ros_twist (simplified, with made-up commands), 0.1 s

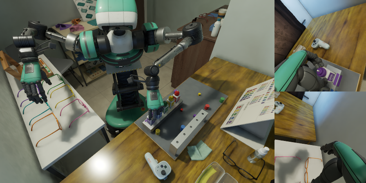R 443 -398 277, 0 0 -100, 100 0 0, 96, tips 15 -12 123, 21 106 124, 4 106 125, -13 107 122, -28 104 102. L 582 64 120, -1 -1 -100, -99 12 1, 32, tips 15 -23 124, 24 -70 126, 7 -71 125, -10 -40 66, -21 -39 60. Base. Camera 987 -66 706, -70 12 -70, 22 97 -5

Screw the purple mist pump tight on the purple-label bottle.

right_twist: {linear: {x: 0.000, y: 0.000, z: 0.000}, angular: {x: 0.00, y: 0.00, z: 0.00}}
right_gripper: {position: 0.096}
right_thumb: {thumb_x: 0.000, thumb_y: 0.000, thumb_z: 0.000}
right_index: {index_x: 0.000, index_y: 0.000, index_z: 0.000}
right_middle: {middle_x: 0.000, middle_y: 0.000, middle_z: 0.000}
right_ring: {ring_x: 0.000, ring_y: 0.000, ring_z: 0.000}
right_little: {little_x: 0.000, little_y: 0.000, little_z: 0.000}
left_twist: {linear: {x: -0.001, y: -0.003, z: 0.007}, angular: {x: -0.02, y: -0.03, z: 2.19}}
left_gripper: {position: 0.032}
left_thumb: {thumb_x: 0.000, thumb_y: 0.000, thumb_z: 0.000}
left_index: {index_x: 0.000, index_y: 0.000, index_z: 0.000}
left_middle: {middle_x: 0.000, middle_y: 0.000, middle_z: 0.000}
left_ring: {ring_x: 0.000, ring_y: 0.000, ring_z: 0.000}
left_little: {little_x: 0.000, little_y: 0.000, little_z: 0.000}
cmd_vel: {linear: {x: 0.000, y: 0.000}, angular: {z: 0.00}}
